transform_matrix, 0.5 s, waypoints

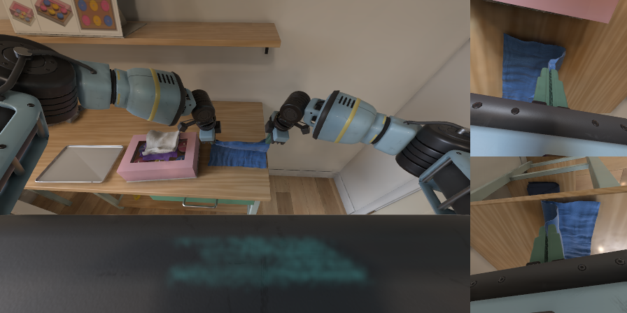R 546 -139 99, 26 18 -95, -96 1 -27, 2. L 550 93 96, 26 -4 -96, 97 1 26, 2. Base. Head 0 52. Camera 92 0 572, 62 0 -79, 0 -100 0
right matrix: 0.036 -0.964 0.263 0.546 -0.983 0.014 0.183 -0.139 -0.180 -0.265 -0.947 0.099; gripper: 0.002
left matrix: 0.000 0.966 0.260 0.550 0.999 0.012 -0.043 0.093 -0.044 0.260 -0.965 0.096; gripper: 0.002
base: 0.000 0.000 0.000
head: 0.000 0.908

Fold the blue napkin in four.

right matrix: 0.055 -0.927 0.370 0.524 -0.985 0.011 0.173 -0.135 -0.165 -0.374 -0.913 0.082; gripper: 0.000
left matrix: -0.003 0.926 0.377 0.529 1.000 0.009 -0.015 0.097 -0.017 0.377 -0.926 0.080; gripper: 0.000
head: -0.001 0.908
